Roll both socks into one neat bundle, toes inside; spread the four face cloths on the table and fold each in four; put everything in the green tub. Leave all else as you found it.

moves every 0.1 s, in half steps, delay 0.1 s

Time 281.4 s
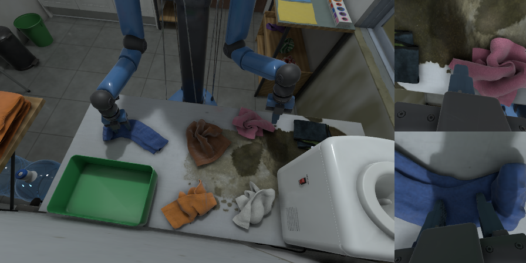C563 R417698352500600500402500480050e436640429 L589671347514597480407520531000e548641427

R520504527500516498500
R521504524500516498500
R521502524502518500500
R521502524502518500500
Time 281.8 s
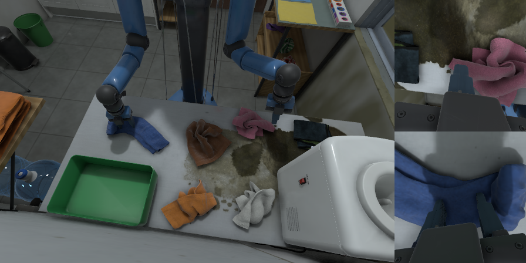C563 R421698357500600499400500493050e438641435 L589671347514597480407520531000e548641426

R521502524500516500500
R521502524500516500500
R521504522502516500500
R520502518502514500500
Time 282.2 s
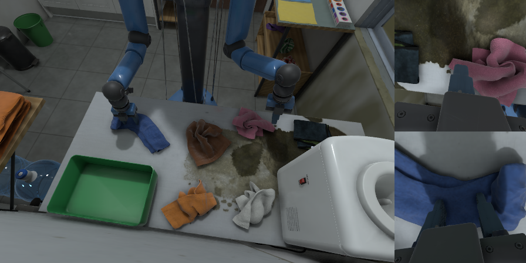C563 R425698362500600499400500506050e439641441 L589671347514597480407520531000e548641427

R518502517500512500500
R513504514500510500500
R508502509500506498500
R505502505
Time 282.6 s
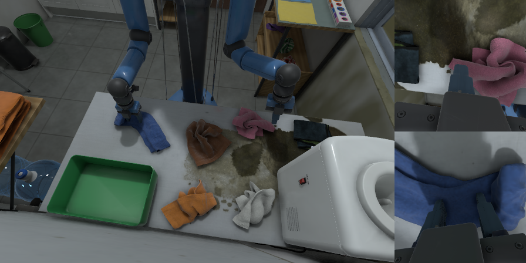C563 R429698365499600500401500515050e440641444 L589671347514597480407520531000e547641427

R503504504502502500500
hold
hold
R502496502500500500490
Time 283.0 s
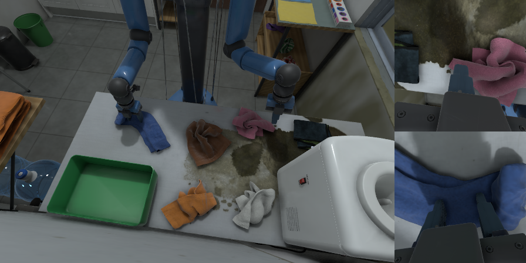C563 R429698365500600500401500516050e440641445 L589671347514597480407520531000e547641427

R504488501500500500490
R507482496500500500490
R510478490500502500490
R517482482500508500500
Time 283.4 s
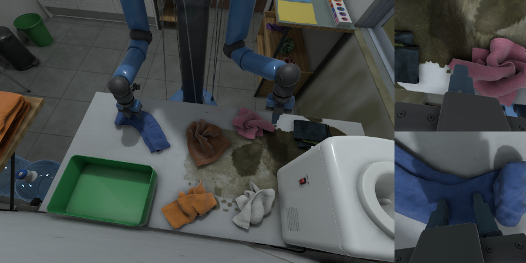C563 R430696365500600500401500516040e440641445 L589671347514597480407520531000e548641427

R522490477500516500500
R527496470500526500500
R530498468500532500500
R535496460500534498500
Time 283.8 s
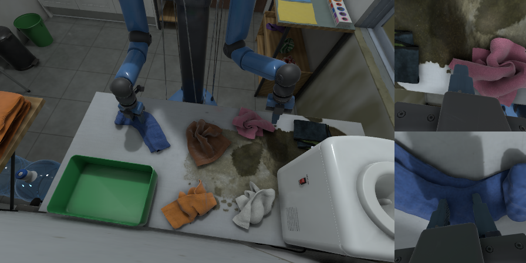C563 R436693359500600500405500531039e440641438 L589671347515597480407520531000e548641427

R539496458500536498500
R539498458500536500500
R539498458500534500500
R540498455500534500500
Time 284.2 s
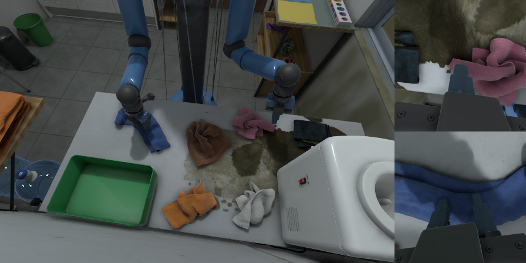C563 R443693351500600500415500553039e440640431 L589671347515597480407520531000e548641427

R538498456500534500500
R535498460500534498500
R532500465500534498500
R525502473498528500500
